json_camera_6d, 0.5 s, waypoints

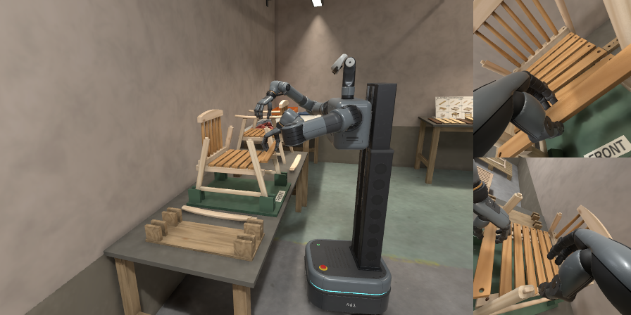R 177 -262 1787, -5 98 20, -81 8 -59, 45, tips 16 16 124, 26 78 125, 6 77 124, -15 78 121. L 203 -52 1642, 3 96 27, 95 6 -31, 31, tips 16 -22 124, 26 -69 125, 6 -71 125, -15 -69 120. Base. Camera 703, -4 -96 -27
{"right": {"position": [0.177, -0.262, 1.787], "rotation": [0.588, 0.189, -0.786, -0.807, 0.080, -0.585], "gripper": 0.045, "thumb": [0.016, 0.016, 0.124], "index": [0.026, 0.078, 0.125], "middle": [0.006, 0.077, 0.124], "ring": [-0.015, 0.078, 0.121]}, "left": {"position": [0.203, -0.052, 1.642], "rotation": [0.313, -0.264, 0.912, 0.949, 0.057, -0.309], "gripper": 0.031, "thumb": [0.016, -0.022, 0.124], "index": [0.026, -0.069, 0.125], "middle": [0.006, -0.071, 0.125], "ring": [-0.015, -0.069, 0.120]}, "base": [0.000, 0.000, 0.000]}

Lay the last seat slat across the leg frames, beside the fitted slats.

{"right": {"position": [0.178, -0.262, 1.787], "rotation": [0.589, 0.188, -0.786, -0.807, 0.079, -0.586], "gripper": 0.045, "thumb": [0.016, 0.015, 0.123], "index": [0.027, 0.077, 0.125], "middle": [0.006, 0.078, 0.124], "ring": [-0.016, 0.078, 0.121]}, "left": {"position": [0.207, -0.047, 1.650], "rotation": [0.333, -0.272, 0.903, 0.942, 0.058, -0.330], "gripper": 0.017, "thumb": [0.018, -0.038, 0.120], "index": [0.025, -0.061, 0.122], "middle": [0.006, -0.066, 0.124], "ring": [-0.015, -0.067, 0.120]}, "base": [0.000, 0.000, 0.000]}
